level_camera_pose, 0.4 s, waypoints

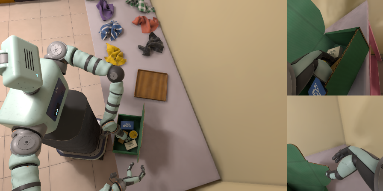R 66 976 39, 25 51 82, 96 0 -29, 36, tips 13 15 104, 18 64 105, 3 64 105. L -21 1163 214, 0 100 0, -91 0 41, 47, tips 13 -9 104, 18 -68 105, 3 -69 105. Base. Camera 1180, 9 91 41, 99 -10 0
R517744260525551582596500471036t500500500i500500500m500500500 L495791303500600500409500541047t500500500i500500500m500500500 B500500500

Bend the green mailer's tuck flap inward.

R517723264523579557597483483037m500501500 L496772304501600500410501543047
